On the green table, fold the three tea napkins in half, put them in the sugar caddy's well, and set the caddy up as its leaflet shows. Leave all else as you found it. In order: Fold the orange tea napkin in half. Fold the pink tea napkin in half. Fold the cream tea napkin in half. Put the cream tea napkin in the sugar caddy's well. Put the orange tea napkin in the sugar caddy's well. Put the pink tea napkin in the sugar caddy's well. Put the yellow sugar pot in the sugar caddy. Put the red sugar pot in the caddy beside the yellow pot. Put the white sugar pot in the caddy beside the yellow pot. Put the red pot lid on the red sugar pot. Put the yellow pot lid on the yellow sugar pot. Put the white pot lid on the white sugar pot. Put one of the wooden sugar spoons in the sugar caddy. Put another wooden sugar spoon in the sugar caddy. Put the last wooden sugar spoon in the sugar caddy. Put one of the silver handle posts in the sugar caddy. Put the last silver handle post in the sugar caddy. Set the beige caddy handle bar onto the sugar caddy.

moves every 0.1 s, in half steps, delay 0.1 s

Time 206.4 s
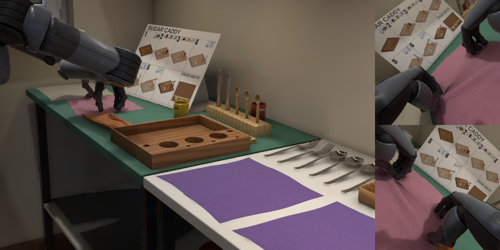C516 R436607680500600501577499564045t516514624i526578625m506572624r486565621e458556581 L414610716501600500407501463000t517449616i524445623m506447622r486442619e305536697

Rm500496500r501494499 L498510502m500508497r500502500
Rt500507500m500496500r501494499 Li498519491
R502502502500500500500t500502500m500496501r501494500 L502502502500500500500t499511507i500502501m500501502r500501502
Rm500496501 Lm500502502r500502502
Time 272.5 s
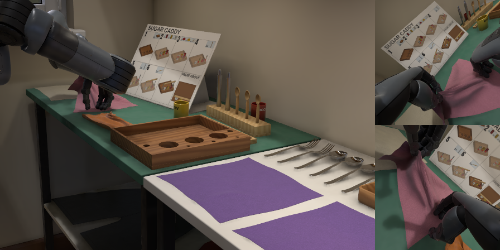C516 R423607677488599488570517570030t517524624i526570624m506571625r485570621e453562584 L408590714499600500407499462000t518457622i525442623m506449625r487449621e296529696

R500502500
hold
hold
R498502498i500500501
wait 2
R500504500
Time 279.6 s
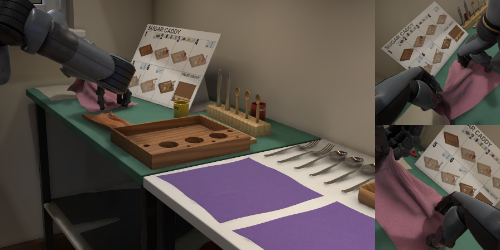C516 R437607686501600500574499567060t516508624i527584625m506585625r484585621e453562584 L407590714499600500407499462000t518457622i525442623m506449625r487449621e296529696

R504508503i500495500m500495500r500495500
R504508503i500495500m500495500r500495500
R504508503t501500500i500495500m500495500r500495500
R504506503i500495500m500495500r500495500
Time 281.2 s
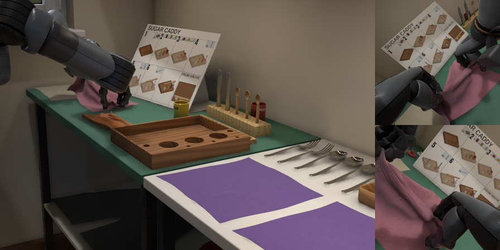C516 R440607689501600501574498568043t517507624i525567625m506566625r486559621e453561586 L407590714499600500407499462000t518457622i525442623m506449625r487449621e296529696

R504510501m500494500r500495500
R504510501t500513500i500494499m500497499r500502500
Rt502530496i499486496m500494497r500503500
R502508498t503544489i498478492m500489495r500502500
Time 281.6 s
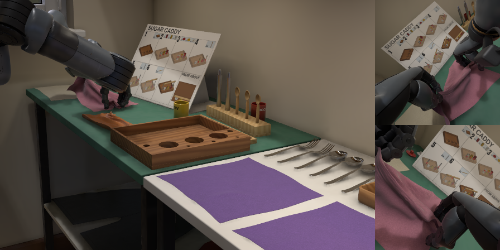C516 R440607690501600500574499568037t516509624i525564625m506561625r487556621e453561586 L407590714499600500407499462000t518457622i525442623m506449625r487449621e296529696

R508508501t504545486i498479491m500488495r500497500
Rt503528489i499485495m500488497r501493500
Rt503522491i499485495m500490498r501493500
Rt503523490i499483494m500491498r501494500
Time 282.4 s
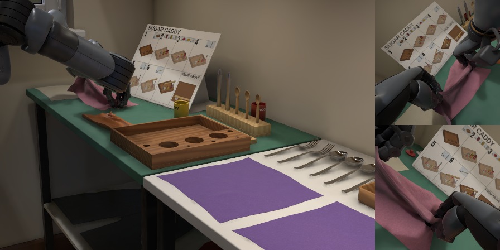C516 R441608690501600500574499567000t518535621i524549623m506546623r487547621e453561586 L408590714499600500407499462000t518457622i525442623m506449625r487449621e296529696

Rt504532485i498478489
Rt505534484i498478488
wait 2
R498506498
R499500496t505534483 L504498503
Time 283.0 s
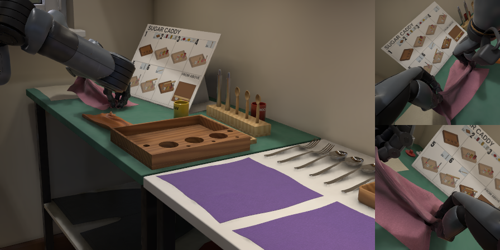C516 R441607690501600500574499567000t517535622i524548624m506545624r487547621e453561586 L408590714499600500407499462000t518457622i525442623m506449625r487449621e296529696

R499492496 L506496503
R499482494500498500500 L506494503500502500500
R499472494 L506494503
R501468494 L508492503
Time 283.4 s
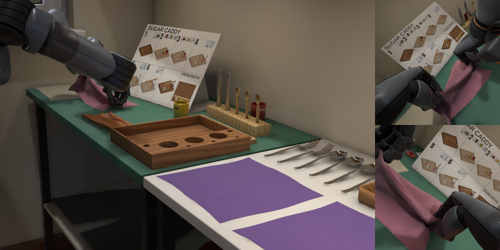C516 R441605689501600500573499568000t517535622i524548624m506545623r487547621e454560585 L408589715499600500407499463000t518457622i525442623m506449625r487449621e296529696

R499468494 L508492503
R501470494500500498500 L508492503500502500500
R499470494 L508492503
R499470492 L508492503
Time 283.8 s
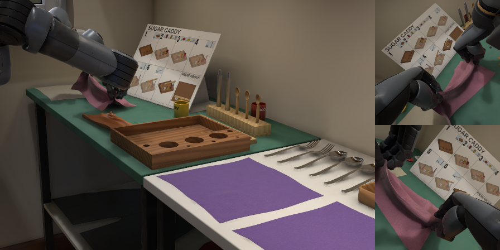C516 R441598688502600501573498568000t517535622i524548624m506545623r487547621e455559585 L410587715499600500407499464000t518457622i525442623m506449625r487449621e298528697

R499472492 L508492501
R502472490 L508490501
R500470490500502500500e509486496 L508488501
R500472490e509486498 L510488502
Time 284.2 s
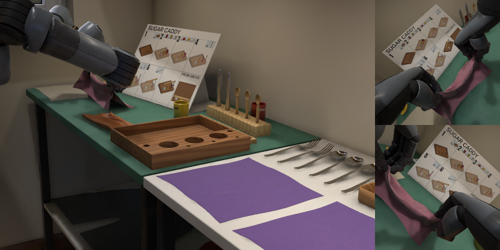C516 R441592685502600501573498568000t517535622i524548624m506545623r487547621e456557584 L412585716499600500407499464000t518457622i525442623m506449625r487449621e300528697

R500472490500502500500e507490497 L510490502
R500472490e507492497 L510490502
R500470490500502500500 L508488501
R500472488 L508488501e504490501
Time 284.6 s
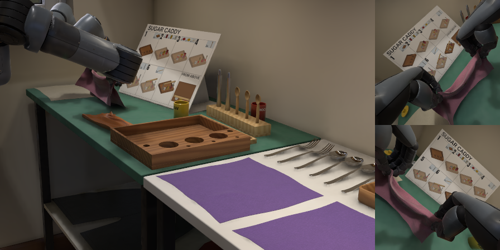C516 R441586683502600501574498567000t517535622i524548624m506545623r487547621e458555583 L414583716499600500407499464000t518457622i525442623m506449625r487449621e302528697

R500474490500502500500 L508488501
R502476490 L508490501
R499482494 L506494501
R499488496 L504496501
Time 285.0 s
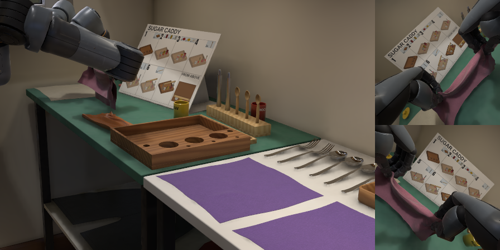C516 R441580681502600501575498566000t517535622i524548624m506545623r487547621e459553583 L416581717499600500407499464000t518457622i525442623m506449625r487449621e303526698

hold
R500498498500502500500
hold
R500500500
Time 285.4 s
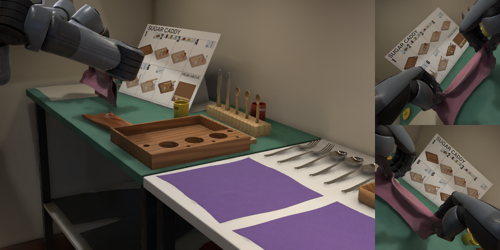C516 R441579681502600501575498566000t517535622i524548624m506545623r487547621e459553583 L416580717499600500407499464000t518457622i525442623m506449625r487449621e304526698

hold
hold
hold
hold
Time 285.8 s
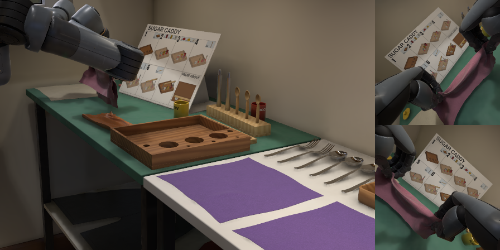C516 R441579681502600501575498566000t517535622i524548624m506545623r487547621e459553583 L416580717499600500407499464000t518457622i525442623m506449625r487449621e304526698

hold
hold
hold
hold
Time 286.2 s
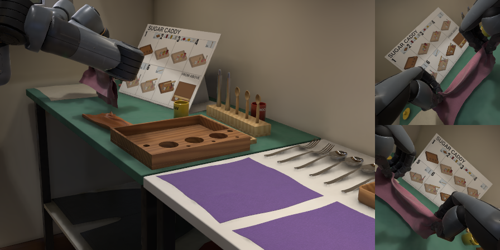C516 R441579681502600501575498566000t517535622i524548624m506545623r487547621e459553583 L416580717499600500407499464000t518457622i525442623m506449625r487449621e304526698

R504500499 L504498499
R511500496 L511498496
R524500492 L521500494
R532498490 L530500491
R535498488500502500500 L536498490
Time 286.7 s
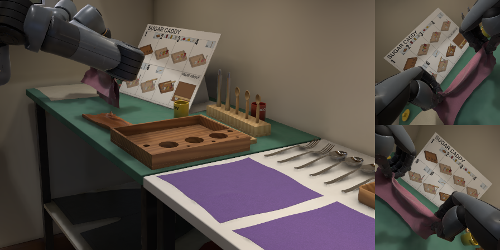C516 R443579680502600501576498566000t517535622i524548624m506545623r487547621e460553581 L418580716499600500407499464000t518457622i525442623m506449625r487449621e306527698

R537498486 L539498489
R537498486 L537500488500498498500
R537500488500502500500 L536500490
R537500488e510490477 L536498490
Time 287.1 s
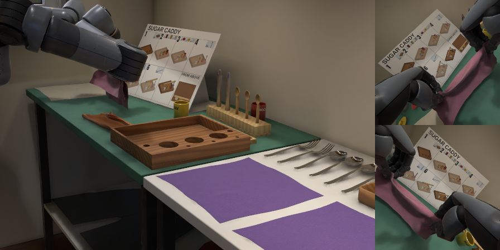C516 R451579677502600501576498565000t517535622i524548624m506545623r487547621e462552576 L426580714499600500407499463000t518457622i525442623m506449625r487449621e313528698

R539498487 L539498489
R537498486 L539498489
R537498486500502500500 L536500490500498500500
R537498488 L536500490
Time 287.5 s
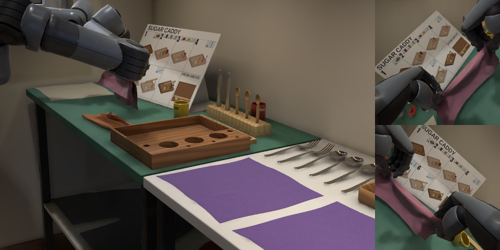C516 R460578674502600501577498564000t517535622i524548624m506545623r487547621e464550571 L435580712500600500407500463000t518457622i525442623m506449625r487449621e321529698

R539500489500502500500 L536500490
R539502489 L536500490
R537502486 L537502488
R537504488 L537504488e538500491
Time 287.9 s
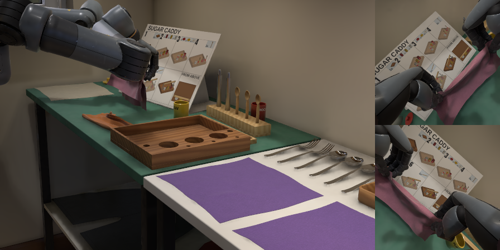C516 R468578672501600501578498563000t517535622i524548624m506545623r487547621e465549567 L443580710499600500407499462000t518457622i525442623m506449625r487449621e330530696

R537506488 L536506490e534498490
R537508488 L536506490
R537508488 L536508490
R537506488 L536506490
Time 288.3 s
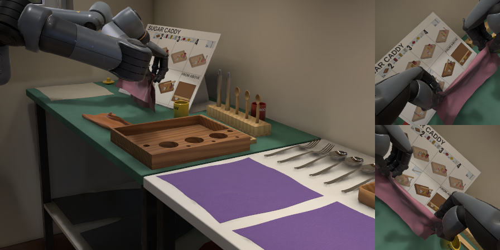C516 R476580669501600501578498563000t517535622i524548624m506545623r487547621e466549563 L451582707499600500407499462000t518457622i525442623m506449625r487449621e338531694

R535508488 L534508490
R526512489500500498500 L526510489501498496500
R516516489503500496500 L514516488503498494500
R500524490505500493500e498508477 L498526491504500491500
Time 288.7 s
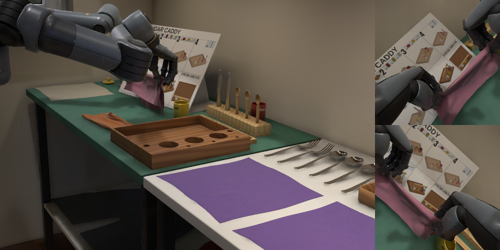C516 R484582667502600501578498563000t517535622i524548624m506545623r487547621e466549560 L458583705500600500408500462000t518457622i525442623m506449625r487449621e345532691

R486530489508500489500e496512475 L488532490504500487500
R480532488510500488500e495516473 L479534490506500487500
R478532486510500488500 L477532490506500487500
R476532485510500488500 L476532487507500485500
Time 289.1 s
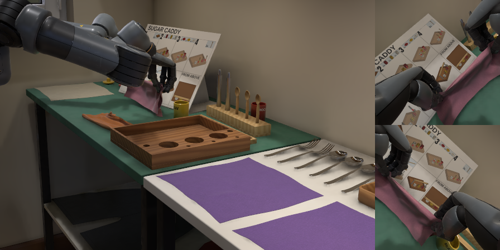C516 R482588665509599507577489563000t517535622i524548624m506545623r487547621e466551555 L457590703508600504408509462000t518457622i525442623m506449625r487449621e339537692

R474530485512500488500 L474532485505500483500
R472528485512500488500 L474530485505500483500
R473528483510500488500 L474530485507502485500
R473528483510500488500 L472528485507500485500
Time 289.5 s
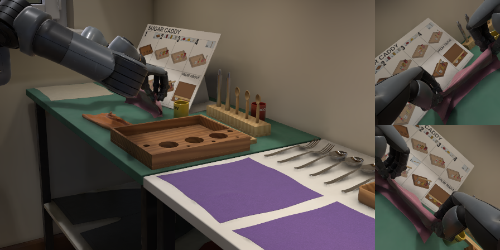C516 R478594662517597514576478561000t517535622i524548624m506545623r487547621e463556549 L452596701519598508410520462000t518457622i525442623m506449625r487449621e330546693

R473526483513500486500 L471528482507500483500
R471524482513500486500 L470526484507500483500e454542487
R469524482513500486500 L470526484507500483500
R471524482510500488500 L471526482507502483500
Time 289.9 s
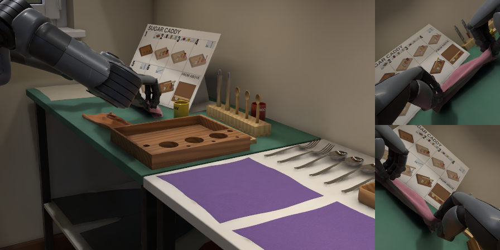C516 R472600658528593523572463559000t517535622i524548624m506545623r487547621e460561544 L446602697532594513413534464000t518456622i525442623m506449625r487449621e320556691

R475522483510500488500 L472524485505500485500
R482516489508500491500 L480518488504500489500
R487510492505500495500 L489510494503500492500
L496504497
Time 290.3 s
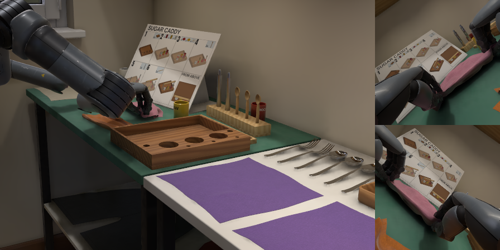C516 R466605655537588530568453556000t517535622i524548624m506545623r487547621e457566540 L441607694542589517418545466000t518456622i525442623m506448625r487449621e311565686

hold
L500500500
R500500500
hold
R502496502e506492503 L504496503500500502500
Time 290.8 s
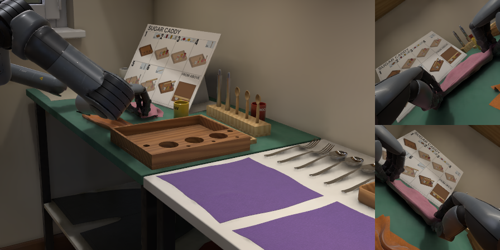C516 R466605655537588530568452555000t517535622i524548624m506545623r487547621e456566540 L440607693543588518418547466000t518456622i525442623m506448625r487449621e310567685

R508488503498500502500 L508488503
R513480506497500504500 L513478508499500504500
R516472511497500504500 L516470511497500506500
R520466512495500505500 L520462512497500508500
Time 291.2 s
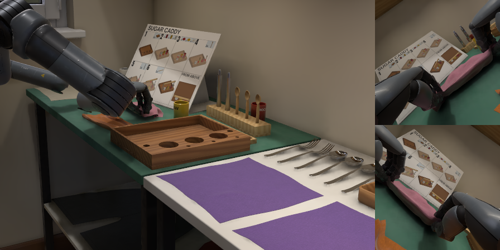C516 R467603656536588529569453556000t517535622i524548624m506545623r487547621e458564540 L442605694542589517418545466000t518456622i525442623m506449625r487449621e312564686

R520464512495500505500 L520462512497500508500
R520462514495500505500 L520462512497500508500
R520464514495502505500 L520462514497500508500
R522464512495500505500 L522460514499500506500
